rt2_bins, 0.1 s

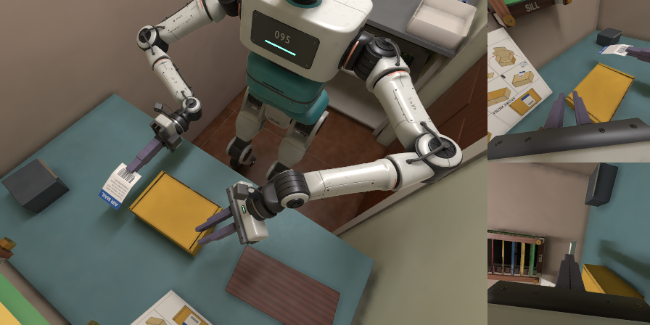R 627 -168 149, 100 -2 -9, -9 0 -100, 0. L 657 116 168, 58 -47 -66, -64 -77 -1, 20. Base. Camera 733 247 794, -42 -23 -88, -57 82 6

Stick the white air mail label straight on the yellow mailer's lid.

0 123 146 127 128 128 131 255 129 122 128 128 128 128 214 128 128 128
